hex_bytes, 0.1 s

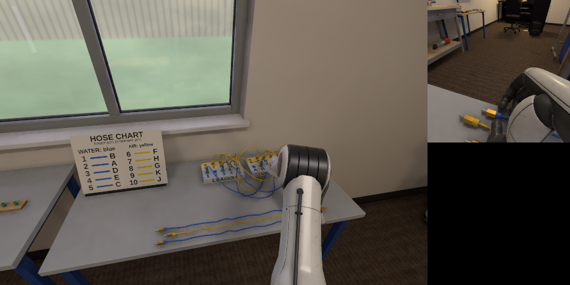R 460 772 551, 51 85 11, 22 0 -98, 10, tips 25 45 155, 25 90 157, 9 61 105, -14 57 94, -31 55 85. Base. Camera 775, 0 56 83, 100 0 0

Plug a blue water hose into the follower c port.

800800800800800800F6D8008217FE8067E4801800800800800800800800800800800800800
